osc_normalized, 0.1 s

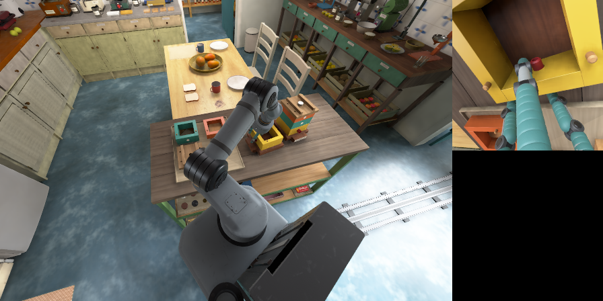R 386 -442 69, 28 -9 -96, -96 -3 -28, 55. Base. Head -41 55. Camera -6 122 864, 43 -38 -82, -65 -76 0

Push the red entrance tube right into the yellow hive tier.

[-0.001, 0.004, 0.005, 0.000, 0.000, 0.000, 0.01, 0.000, 0.000, 0.000, 0.000, 0.000]
